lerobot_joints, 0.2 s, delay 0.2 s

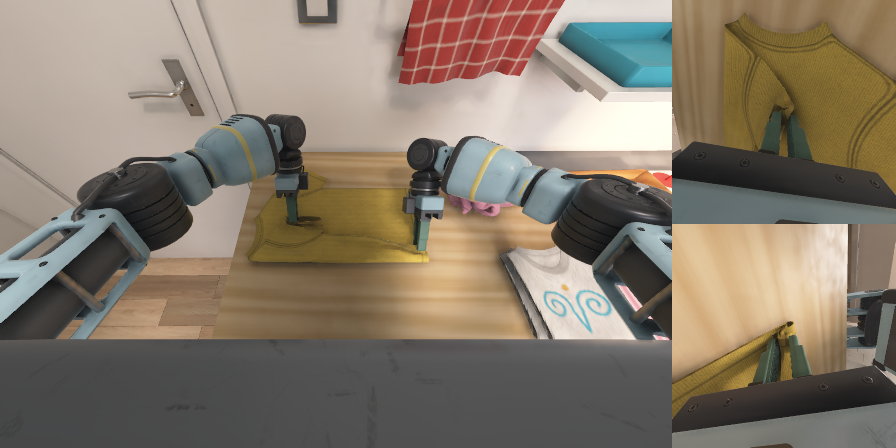R joints 96 25 -92 62 106 -107 -51, 466 -204 26, -66 1 -75, -75 0 66, 16. L joints 98 7 -86 42 92 -100 -54, 552 112 28, -42 0 -91, 91 1 -42, 11. Torso joints 434. Base. Head 0 55. Camera 171 0 533, 57 0 -82, 0 -100 0
{"right_j1.pos": 96.0, "right_j2.pos": 24.9, "right_j3.pos": -92.3, "right_j4.pos": 61.6, "right_j5.pos": 106.1, "right_j6.pos": -106.6, "right_j7.pos": -51.4, "right_grip.pos": 15, "left_j1.pos": 97.6, "left_j2.pos": 7.1, "left_j3.pos": -85.9, "left_j4.pos": 42.0, "left_j5.pos": 92.1, "left_j6.pos": -100.0, "left_j7.pos": -54.3, "left_grip.pos": 10, "t1.pos": 433.8, "forward.pos": 0.0, "left.pos": 0.0, "turn_left.pos": 0.0, "pan.pos": 0.0, "tilt.pos": 55.1}

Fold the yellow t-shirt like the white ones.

{"right_j1.pos": 97.9, "right_j2.pos": 24.4, "right_j3.pos": -91.4, "right_j4.pos": 60.7, "right_j5.pos": 103.8, "right_j6.pos": -105.3, "right_j7.pos": -52.2, "right_grip.pos": 24, "left_j1.pos": 99.2, "left_j2.pos": 4.5, "left_j3.pos": -85.6, "left_j4.pos": 36.3, "left_j5.pos": 90.6, "left_j6.pos": -99.1, "left_j7.pos": -57.5, "left_grip.pos": 22, "t1.pos": 433.8, "forward.pos": -0.1, "left.pos": -0.1, "turn_left.pos": 0.0, "pan.pos": 0.0, "tilt.pos": 55.0}
